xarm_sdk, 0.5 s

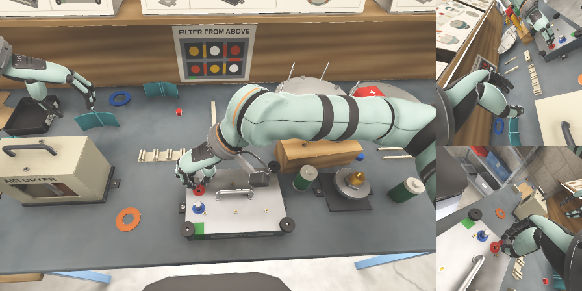R 346 27 947, 0 1 -100, 0 100 1, 8, tips 12 29 104, 20 49 106, 5 51 105. L 461 259 1051, 0 0 -100, -45 89 0, 40, tips 13 -13 104, 20 -65 105, 5 -66 106. Base. Head -3 46. Camera 144 -3 1347, 59 -3 -81, -5 -100 1
right.set_servo_cartesian([345.5, 26.6, 946.8, 179.7, 0.1, -179.9])
right.set_gripper_position(85)
right.move_thumb(12.1, 29.0, 104.4)
right.move_index(20.2, 48.6, 105.9)
right.move_middle(5.0, 50.8, 105.2)
left.set_servo_cartesian([460.9, 259.3, 1050.7, -179.8, 0.1, -153.4])
left.set_gripper_position(422)
left.move_thumb(12.9, -12.8, 104.4)
left.move_index(19.8, -65.3, 105.5)
left.move_middle(5.0, -65.7, 105.5)
base.move(0.0, 0.0, 0.0)
head.move(-2.8, 45.9)

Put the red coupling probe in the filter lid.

right.set_servo_cartesian([345.4, 25.4, 938.8, 179.2, -1.0, -179.9])
right.set_gripper_position(0)
right.move_thumb(14.2, 40.9, 100.0)
right.move_index(18.7, 41.7, 103.3)
right.move_middle(4.9, 45.3, 102.9)
left.set_servo_cartesian([460.9, 259.1, 1050.8, -179.8, 0.1, -153.4])
left.set_gripper_position(420)
left.move_thumb(13.0, -13.1, 104.4)
left.move_index(19.7, -65.4, 105.4)
left.move_middle(5.0, -66.2, 104.7)
